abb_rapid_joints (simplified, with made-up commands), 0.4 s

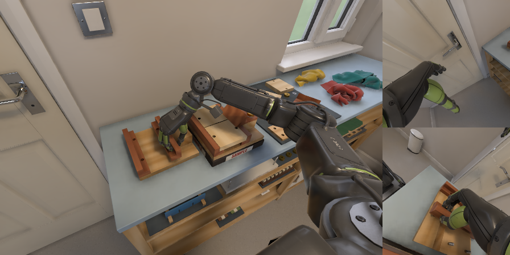R joints 67 49 -63 94 106 -75 -53, 465 -159 71, 0 4 -100, -3 100 4, 13, tips 15 32 124, 24 60 126, 5 61 125, -10 43 56, -22 41 51. L joints 109 65 -72 102 83 -93 35, 479 330 318, 0 -1 -100, -100 0 0, 96, tips 15 12 123, 21 -106 124, 4 -106 125, -13 -107 122, -28 -104 102. Torso joints 340. Base. Camera 95 -36 513, 65 -33 -69, -45 -89 0
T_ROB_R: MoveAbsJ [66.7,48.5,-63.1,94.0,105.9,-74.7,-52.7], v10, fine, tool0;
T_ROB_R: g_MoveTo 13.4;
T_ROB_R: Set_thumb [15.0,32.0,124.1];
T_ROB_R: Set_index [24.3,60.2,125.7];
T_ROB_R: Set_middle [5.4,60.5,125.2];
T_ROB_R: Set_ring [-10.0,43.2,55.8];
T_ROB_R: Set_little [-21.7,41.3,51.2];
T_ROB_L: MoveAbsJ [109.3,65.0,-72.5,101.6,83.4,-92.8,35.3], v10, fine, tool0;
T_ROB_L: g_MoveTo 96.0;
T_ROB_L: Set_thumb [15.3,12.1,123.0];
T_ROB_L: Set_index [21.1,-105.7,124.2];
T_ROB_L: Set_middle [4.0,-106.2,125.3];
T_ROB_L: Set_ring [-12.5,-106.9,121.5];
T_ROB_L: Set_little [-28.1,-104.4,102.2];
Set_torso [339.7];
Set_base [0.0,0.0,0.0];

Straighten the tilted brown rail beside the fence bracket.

T_ROB_R: MoveAbsJ [65.6,49.3,-63.1,95.3,105.0,-73.2,-53.1], v20, fine, tool0;
T_ROB_R: g_MoveTo 0.2;
T_ROB_R: Set_thumb [18.1,54.7,116.1];
T_ROB_R: Set_index [21.8,47.8,120.9];
T_ROB_R: Set_middle [5.1,50.3,120.9];
T_ROB_R: Set_ring [-10.1,43.5,55.5];
T_ROB_R: Set_little [-21.0,40.5,52.0];
T_ROB_L: Set_thumb [14.9,11.5,123.1];
Set_base [0.0,-0.1,0.0];
